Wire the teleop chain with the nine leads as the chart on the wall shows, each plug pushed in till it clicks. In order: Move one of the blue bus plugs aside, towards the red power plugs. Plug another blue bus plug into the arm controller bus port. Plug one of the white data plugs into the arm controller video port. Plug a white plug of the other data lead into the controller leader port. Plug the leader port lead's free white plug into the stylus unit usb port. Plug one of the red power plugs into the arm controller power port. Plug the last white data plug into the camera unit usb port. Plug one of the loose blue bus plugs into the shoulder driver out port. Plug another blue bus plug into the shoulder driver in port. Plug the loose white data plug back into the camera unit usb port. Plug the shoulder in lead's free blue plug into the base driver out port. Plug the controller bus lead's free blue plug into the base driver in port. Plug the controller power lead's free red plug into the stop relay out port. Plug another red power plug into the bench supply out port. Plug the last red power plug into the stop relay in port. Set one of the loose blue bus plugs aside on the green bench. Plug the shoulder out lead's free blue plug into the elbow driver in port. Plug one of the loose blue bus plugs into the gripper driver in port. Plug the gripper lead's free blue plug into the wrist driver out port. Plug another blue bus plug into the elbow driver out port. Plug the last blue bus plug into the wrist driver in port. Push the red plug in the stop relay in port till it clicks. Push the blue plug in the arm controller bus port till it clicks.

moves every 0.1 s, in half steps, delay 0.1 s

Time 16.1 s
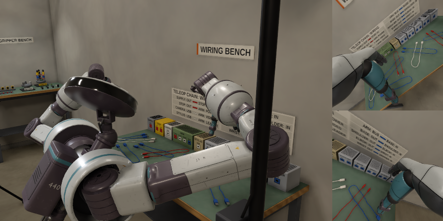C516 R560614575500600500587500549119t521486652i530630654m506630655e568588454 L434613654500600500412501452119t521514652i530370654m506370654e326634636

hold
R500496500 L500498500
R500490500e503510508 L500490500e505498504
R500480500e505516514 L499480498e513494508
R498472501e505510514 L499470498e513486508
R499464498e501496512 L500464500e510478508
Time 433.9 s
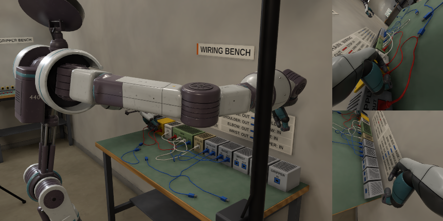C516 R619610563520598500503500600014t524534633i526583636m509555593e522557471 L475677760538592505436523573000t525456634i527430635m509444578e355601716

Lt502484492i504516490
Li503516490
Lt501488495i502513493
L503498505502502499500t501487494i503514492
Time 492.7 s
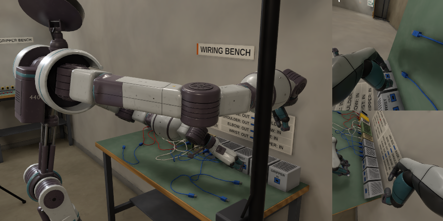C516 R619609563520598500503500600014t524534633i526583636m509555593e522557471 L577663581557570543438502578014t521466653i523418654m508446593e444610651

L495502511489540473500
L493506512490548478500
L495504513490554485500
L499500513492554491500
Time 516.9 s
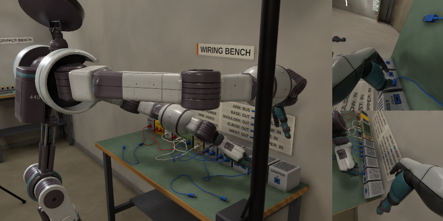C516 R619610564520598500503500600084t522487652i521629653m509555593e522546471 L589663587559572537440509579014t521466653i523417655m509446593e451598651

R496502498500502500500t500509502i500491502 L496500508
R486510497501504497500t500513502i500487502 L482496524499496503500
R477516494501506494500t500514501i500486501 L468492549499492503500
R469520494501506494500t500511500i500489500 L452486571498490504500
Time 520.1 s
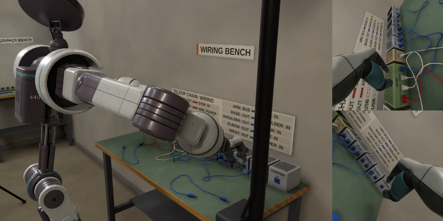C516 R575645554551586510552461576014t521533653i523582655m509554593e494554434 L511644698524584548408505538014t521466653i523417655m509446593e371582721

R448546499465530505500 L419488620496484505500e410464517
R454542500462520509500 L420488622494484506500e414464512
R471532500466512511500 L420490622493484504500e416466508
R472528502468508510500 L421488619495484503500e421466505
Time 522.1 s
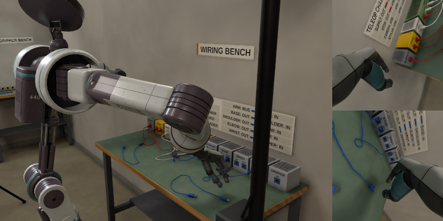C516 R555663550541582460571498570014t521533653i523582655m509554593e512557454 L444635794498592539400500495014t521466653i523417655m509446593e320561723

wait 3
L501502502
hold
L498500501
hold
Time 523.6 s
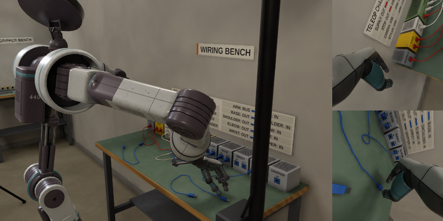C516 R555674550541582459572498569014t521533653i523582655m509554593e514562459 L443635794498592539400500495014t521466653i523417655m509446593e320561723

R500506500 L500500500
hold
hold
R500504500t500501500i500498500
R500512500500502500500t500505499i500494499m500500499
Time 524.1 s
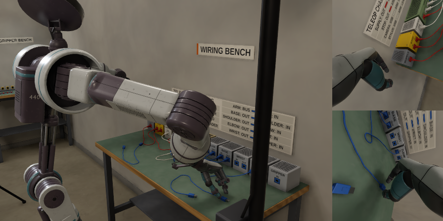C516 R555676550541582460572498569014t521533653i523582655m509554593e515563460 L443635794498592539400500495014t521466653i523417655m509446593e320561723

R502516499500504500500t500502500i500498500m500500501
R502516499m500500501
R500514500
R498512501
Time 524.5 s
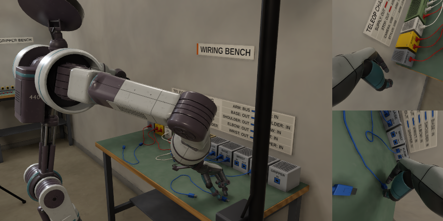C516 R555679550540582459573498568010t521536653i523579655m509554593e515564461 L443635794498592539400500495014t521466653i523417655m509446593e320561723

R500504500
hold
hold
hold
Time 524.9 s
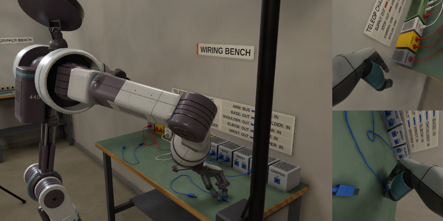C516 R555680550540582459573498568011t521536653i523580655m509554593e516565462 L443635794498592539400500495014t521466653i523417655m509446593e320561723

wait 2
Rt500503500i500495500
R500502500t500504500i501494500
Rt500504500i501493500
Rt500504500i501494500
Rt500504500i501494500
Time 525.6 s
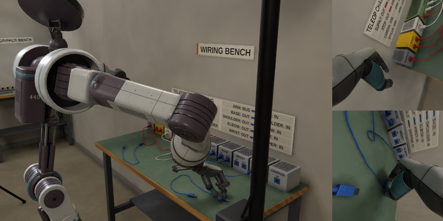C516 R555681550540582459573498568005t522539653i524574655m509554593e516565462 L443635794498592539400500495014t521466653i523417655m509446593e320561723

Rt500502499i500496498m500500499
Rt500507498i501491497m500500497
Rt501513496i502487495m500499496
Rt501514496i502487496m500499496
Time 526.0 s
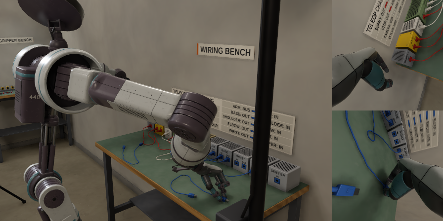C516 R555681550540582459573498568003t521539653i524572655m509554592e516565462 L443635794498592539400500495014t521466653i523417655m509446593e320561723

Rt502515496i502486495m500500496
Rm500500496
Rm500500496
Rm500500496
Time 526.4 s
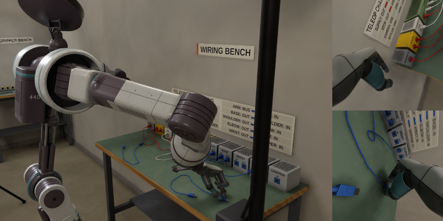C516 R555681550540582459573498568001t521541653i524571655m509554587e516565462 L443635794498592539400500495014t521466653i523417655m509446593e320561723

hold
R500496500m500500496
R500492500
R500486500
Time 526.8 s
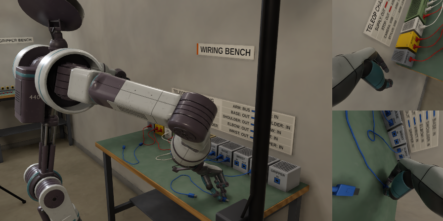C516 R555680550540582459573498568001t521541653i524571655m509554583e516565462 L443635794498592539400500495014t521466653i523417655m509446593e320561723

R499480498m500501498
R500476500
R498474501
R498476501
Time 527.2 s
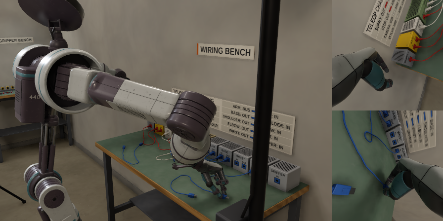C516 R555677550540582459573498568002t521541653i524571655m509555580e515563460 L443635794498592539400500495014t521466653i523417655m509446593e320561723

R500480500
R502486499
hold
hold
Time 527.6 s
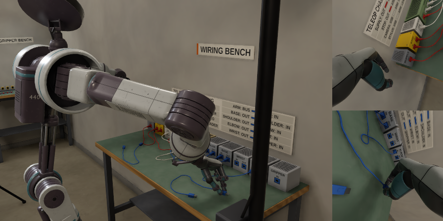C516 R555673550540582459573498568002t521541653i524571655m509555579e514562458 L443635794498592539400500495014t521466653i523417655m509446593e320561723

hold
hold
R514490503500492500500
R529480507503486501500
R543472507506482498500
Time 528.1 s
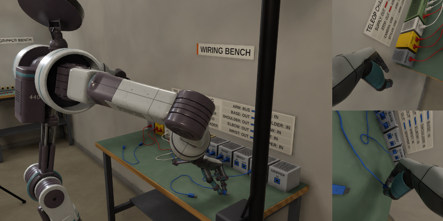C516 R556672550541582460572498569002t521541653i524571655m509555579e513562457 L443635794498592539400500495014t521466653i523417655m509446593e320561723

R551472504511480498500
R559474501516474499500
R565476500522464500500
R568480497521450498500
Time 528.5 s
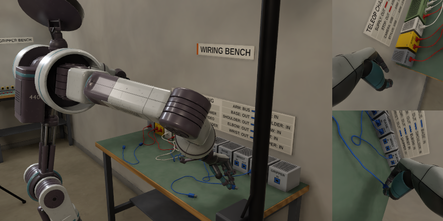C516 R566666552547584471561493579002t521541653i524571655m509555579e509559451 L443635794498592539400500495014t521466653i523417655m509446593e320561723

R570482496515438497500
R568486497509434496500
R568490500506434494500
R566494501501436494500
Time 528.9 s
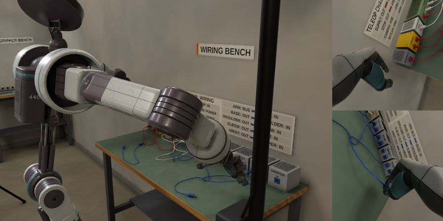C516 R580663553554584499526484595002t521541653i524571655m509555579e503556443 L443635794498592539400500495014t521466653i523417655m509446593e320561723

R563496501498438494500e524504528
R563496503496440493500
R558506504492442496500
R557500510488448496500
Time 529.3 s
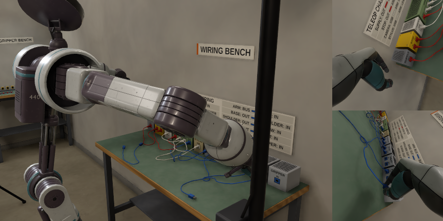C516 R592662555553581522483485597002t521541653i524571655m509555579e507557448 L443635795498592539400500495014t521466653i523417655m509446593e320561723

R555502513485454496500
R557502524485462496500
R559506530488470496500
R550506531491482497500
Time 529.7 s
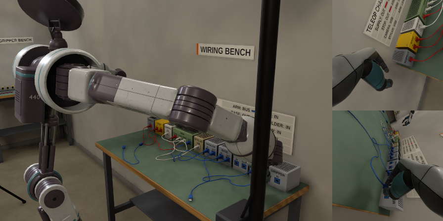C516 R603662558547582533451493587002t521541653i524571655m509555579e517559463 L443635794498592539400500495014t521466653i523417655m509446593e320561723

R537506523496492498500
R519502514
R507498503500500500500
Rt503514496i502487496m500501499
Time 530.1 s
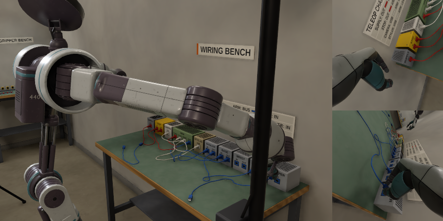C516 R611664563545582534443497582002t521541653i524571655m509555579e522562474 L444635795498592539400500495014t521466653i523417655m509446593e320561723

R500498500
hold
hold
R501500502
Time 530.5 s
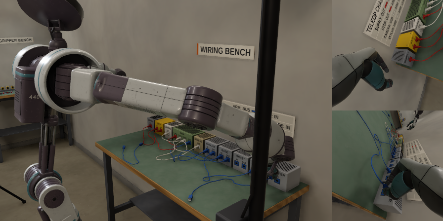C516 R611663563545582534443497582002t522541653i524572655m509556578e522561474 L443635794498592539400500495014t521466653i523417655m509446593e320561723

R499500503
hold
hold
hold
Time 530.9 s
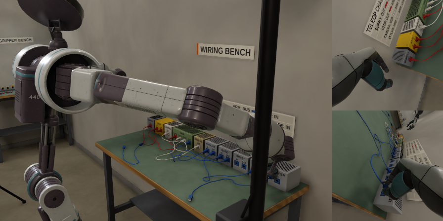C516 R611663564545582534443497582002t522541653i524572655m509556578e523561474 L443635794498592539400500495014t521466653i523417655m509446593e320561723

R500516500502498499500t503516495i503484494
R501532502502498496500
R502540503502498496500
R506534506502498496500
R507524507
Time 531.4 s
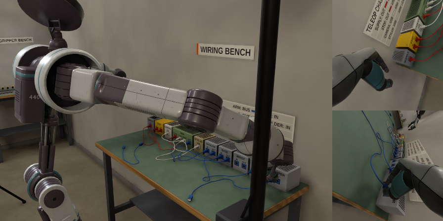C516 R611668564546581536442497582002t522541653i525571655m509556578e523565476 L443635794498592539400500495014t521466653i523417655m509446593e320561723

R509518506
R506508506
hold
R500500500
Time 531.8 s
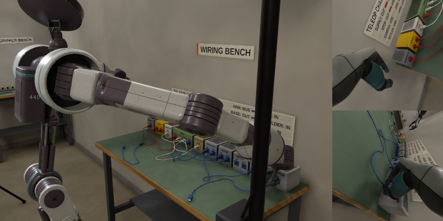C516 R613672566547581536442497581002t522541653i525571655m509556578e524568479 L443635794498592539400500495014t521466653i523417655m509446593e320561723

hold
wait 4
R499498498
hold
hold
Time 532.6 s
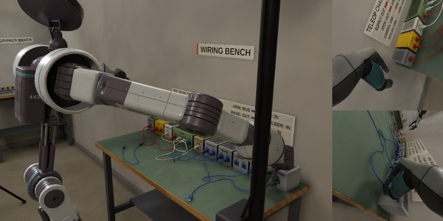C516 R613672566547581536442497581002t522541653i525571655m509556578e524568479 L443635794498592539400500495014t521466653i523417655m509446593e320561723

hold
R503502501
R505502504
R506500506
R506500506
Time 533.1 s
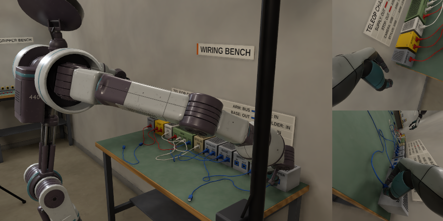C516 R613672566547581536442497581002t522541653i525571655m509556578e524568479 L443635794498592539400500495014t521466653i523417655m509446593e320561723

R506500506
R506500506
R507500507
R507500507
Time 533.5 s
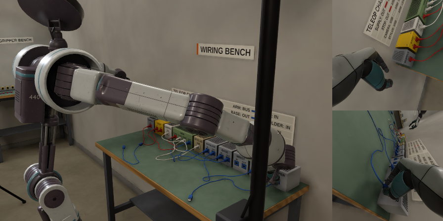C516 R615672567547581536442497581002t522541653i525571655m509556578e524569481 L443635794498592539400500495014t521466653i523417655m509446593e320561723

hold
hold
R503500501
hold
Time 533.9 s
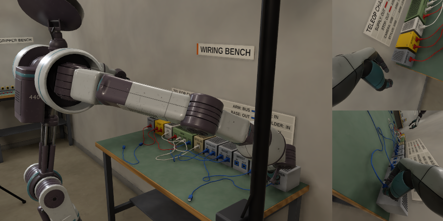C516 R615672568547581536442497581002t523541653i525571655m509556578e525569482 L443635794498592539400500495014t521466653i523417655m509446593e320561723

hold
Rt502522493i503479492
R505502504t502523492i503478491
R508502504
R509500506
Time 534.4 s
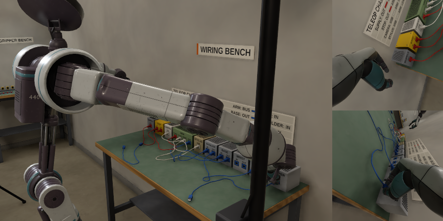C516 R615672568547581536442497581002t522541653i524571655m509556578e525569483 L443635794498592539400500495014t521466653i523417655m509446593e320561723

hold
hold
hold
R505502504t503526490i505474489
R507502507t503527490
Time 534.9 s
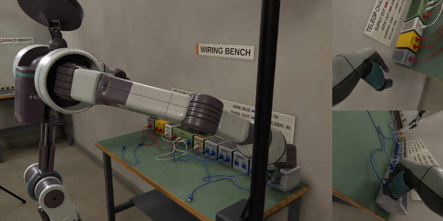C516 R616672568547581536442497581002t522541653i524571655m509556578e525570484 L443635794498592539400500495014t521466653i523417655m509446593e320561723

R510502508i505473489
R511502509e506498513
R512502511e507500514
R515502512e506502515
